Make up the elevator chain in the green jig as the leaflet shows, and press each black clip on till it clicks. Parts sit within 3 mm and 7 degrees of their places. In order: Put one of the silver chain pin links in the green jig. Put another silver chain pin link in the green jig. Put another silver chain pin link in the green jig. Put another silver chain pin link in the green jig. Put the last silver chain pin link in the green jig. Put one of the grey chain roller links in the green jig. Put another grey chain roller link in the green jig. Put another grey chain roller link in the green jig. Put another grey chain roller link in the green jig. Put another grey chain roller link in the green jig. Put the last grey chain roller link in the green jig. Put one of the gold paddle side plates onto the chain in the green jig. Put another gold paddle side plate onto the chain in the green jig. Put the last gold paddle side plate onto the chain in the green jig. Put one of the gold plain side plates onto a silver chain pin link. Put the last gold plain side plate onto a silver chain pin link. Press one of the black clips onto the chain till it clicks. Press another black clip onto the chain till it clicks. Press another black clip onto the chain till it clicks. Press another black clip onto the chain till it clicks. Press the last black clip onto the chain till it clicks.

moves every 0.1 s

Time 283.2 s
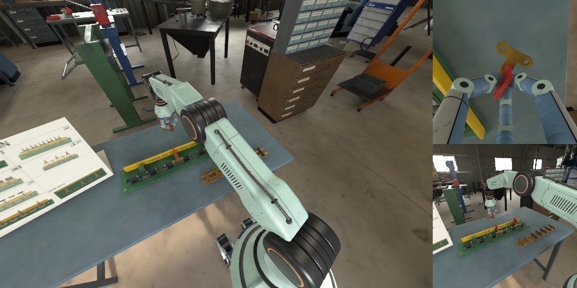C551 R436639394500600500532500595002t500488646i506505645m495505646e490567327 E472552

hold
R495499489499491500500
R490497477499481500500
R487495468500472500500
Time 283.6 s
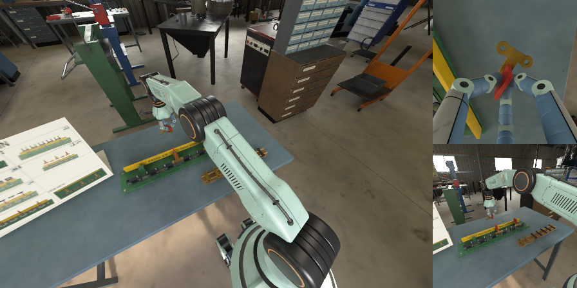C552 R434638389500600499518501598002t500488646i506505645m495505646e490563324 E472552

R486495465500466500500
R486495465500463499500
R487495468499462499500
R487495469499462500500
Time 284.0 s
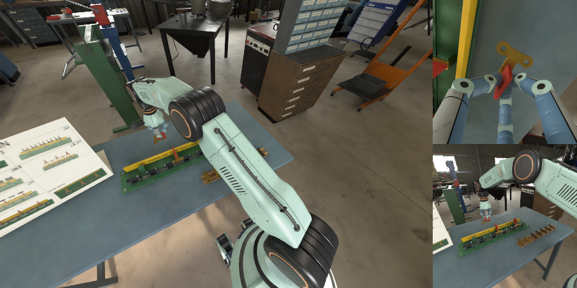C551 R428636374501600500464501593002t500488646i506505645m495505646e488553316 E472552

R488496470499462500500
R489496471499463499500
R488496471499462499500
R488495471498463500500
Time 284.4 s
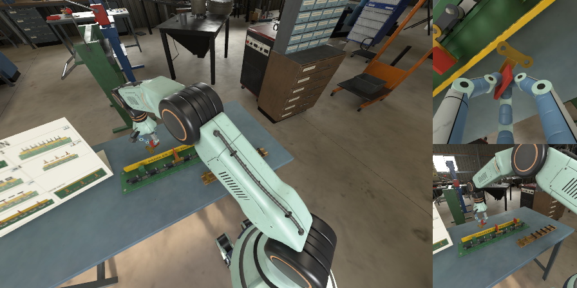C551 R422634361502600499419502558002t500488646i506505645m495505646e486547310 E472552

R488495470498463500500
R488496470499463500500
R487496468498462500500
R486497466498462500500
